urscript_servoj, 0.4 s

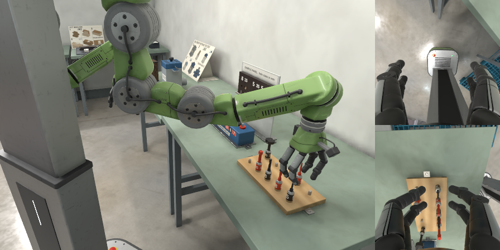R joints 69 -3 70 42 127 140 -84, 249 -626 130, 0 1 -100, -78 62 0, 45, tips 18 -31 147, 18 30 147, -18 31 146, -18 -31 147. L joints -27 -64 93 87 112 157 -131, 306 83 167, 0 0 -100, 0 -100 0, 126, tips 18 74 147, 18 -74 147, -18 -74 147, -18 74 147. Torso joints 755. Base. Camera -438 -663 588, 77 46 -44, 52 -86 0
servoj([1.1975, -0.0537, 1.2182, 0.7288, 2.2091, 2.4367, -1.4609]) # right
rq_move(164) # right
set_thumb([0.018, -0.031, 0.147]) # right
set_index([0.018, 0.030, 0.147]) # right
set_middle([-0.018, 0.031, 0.146]) # right
set_ring([-0.018, -0.031, 0.147]) # right
servoj([-0.4658, -1.1083, 1.6181, 1.5180, 1.9524, 2.7460, -2.2943]) # left
rq_move(0) # left
set_thumb([0.018, 0.074, 0.147]) # left
set_index([0.018, -0.074, 0.147]) # left
set_middle([-0.018, -0.074, 0.147]) # left
set_ring([-0.018, 0.074, 0.147]) # left
set_torso([0.755])
set_base([0.000, 0.000, 0.0000])

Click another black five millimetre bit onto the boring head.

servoj([1.1954, -0.0528, 1.1894, 0.7450, 2.2250, 2.4097, -1.4402]) # right
servoj([-0.4682, -1.1076, 1.6194, 1.5158, 1.9507, 2.7468, -2.2930]) # left
set_base([0.000, 0.000, 0.0002])
